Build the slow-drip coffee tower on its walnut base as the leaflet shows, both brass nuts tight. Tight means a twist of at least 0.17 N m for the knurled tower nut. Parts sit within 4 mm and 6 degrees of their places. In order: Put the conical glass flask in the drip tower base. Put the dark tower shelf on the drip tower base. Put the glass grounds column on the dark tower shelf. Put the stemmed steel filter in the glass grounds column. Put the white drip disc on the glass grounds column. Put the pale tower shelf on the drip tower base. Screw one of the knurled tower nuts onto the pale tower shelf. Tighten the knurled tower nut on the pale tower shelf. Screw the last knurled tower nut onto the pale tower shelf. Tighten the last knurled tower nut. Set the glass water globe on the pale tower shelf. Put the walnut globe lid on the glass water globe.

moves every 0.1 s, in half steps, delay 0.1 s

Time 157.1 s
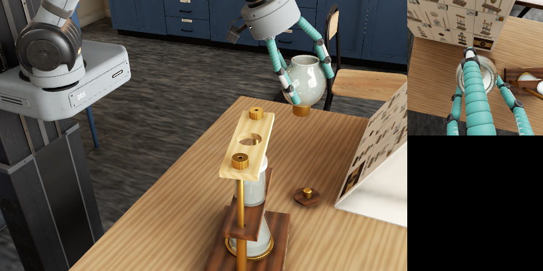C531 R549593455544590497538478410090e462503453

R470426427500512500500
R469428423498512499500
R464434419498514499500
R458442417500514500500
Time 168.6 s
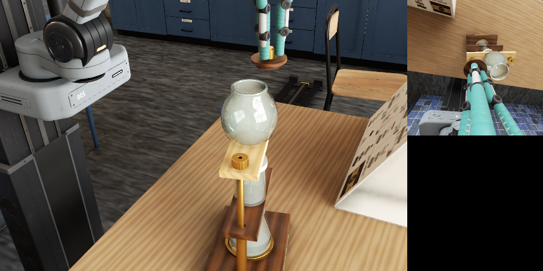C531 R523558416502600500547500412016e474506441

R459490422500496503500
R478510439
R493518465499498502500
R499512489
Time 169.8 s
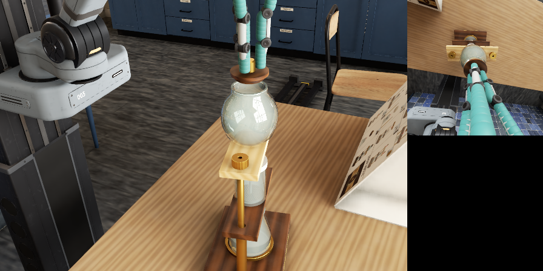C531 R516559402500600500550500413016e471508432

R500516500
R502512501500500500500
R500512500
R498512499
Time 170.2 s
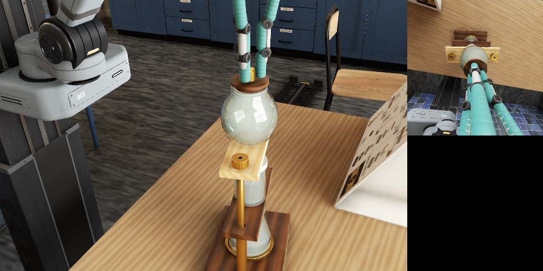C531 R516562402500600500550500413016e470507432

R500508500
R500504500
hold
hold
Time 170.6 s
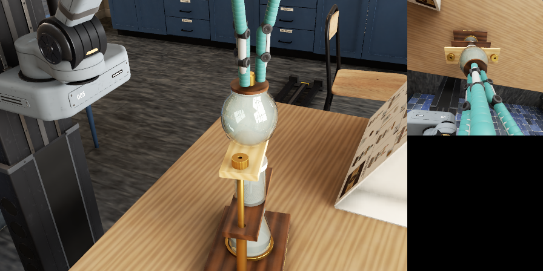C531 R516563402501600500550500413016e469506433

R500504500500500500520
hold
hold
hold
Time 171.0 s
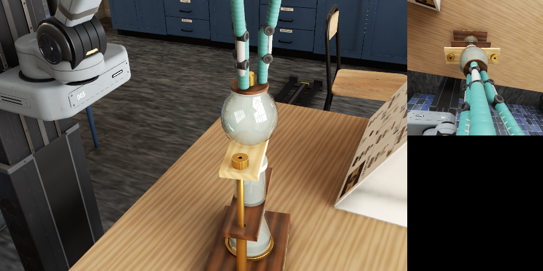C531 R516564402501600500549500413026e469506433

hold
hold
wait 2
R500484500
R497470503
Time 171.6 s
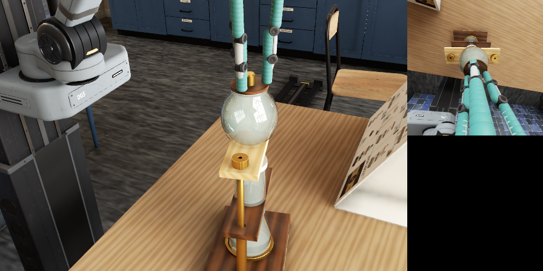C531 R516564402501600500550500413036e469506433

R485464514494500498500e475484513
R468462525488500492534
R455468538485500487500
R448480542483500486500
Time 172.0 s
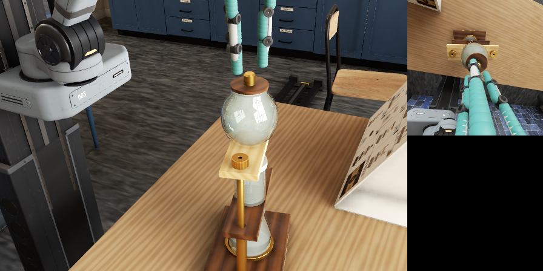C531 R513557404503600496550495413037e463502436

R445498524483500486500
R440512499486500485500
R423516489483498483500
R410510491480498483500
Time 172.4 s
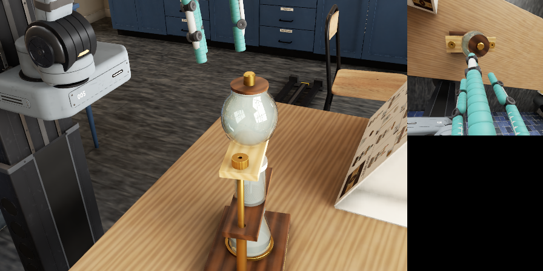C531 R501556409515597483548478415067e438494447

R426504503485500487500
R455502506492500493500
R483504501
R496502499
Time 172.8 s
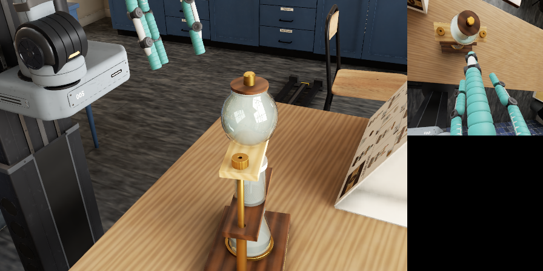C531 R486557409526592471545463419070e416494456

hold
hold
hold
hold
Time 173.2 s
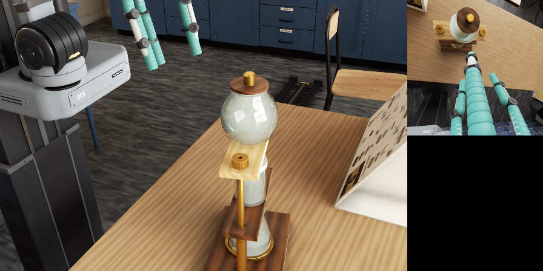C531 R485557409525593472545463419070e415494456

hold
hold
hold
hold
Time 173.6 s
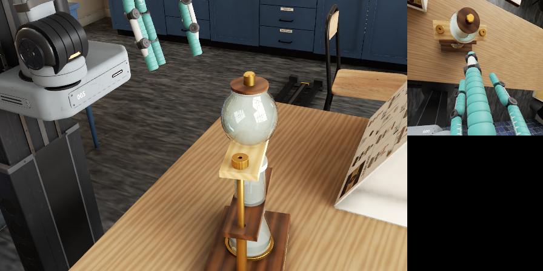C531 R486557409525593472545463419070e415494456

hold
hold
hold
hold
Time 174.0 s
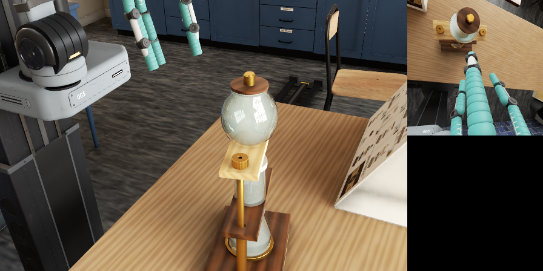C531 R486557409525593472545463419070e415494456

hold
hold
hold
hold
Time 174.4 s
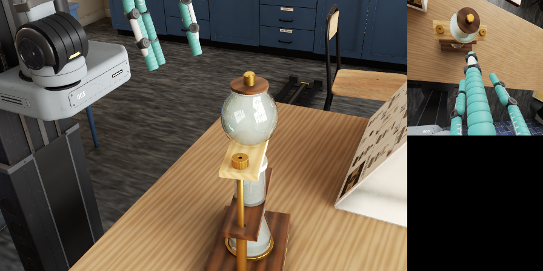C531 R486557409525593472545463419070e415494456

done
